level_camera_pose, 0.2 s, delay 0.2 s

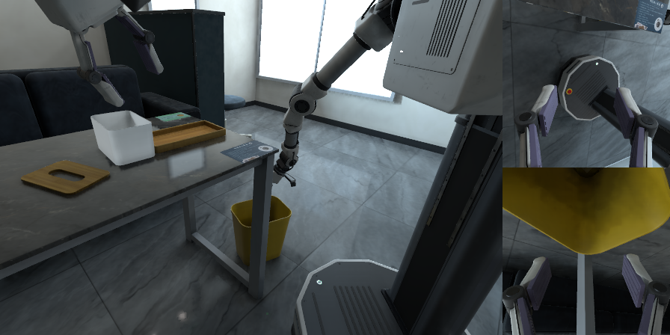R 88 687 1111, -46 88 8, -18 0 -98, 75. L -156 59 367, 16 86 48, 55 -49 68, 60. Camera 1096, 2 45 89, 100 -4 0
R522672528454588508482500402075 L461515342516586548555451568060

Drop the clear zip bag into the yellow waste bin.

R528649531452587506489500401090
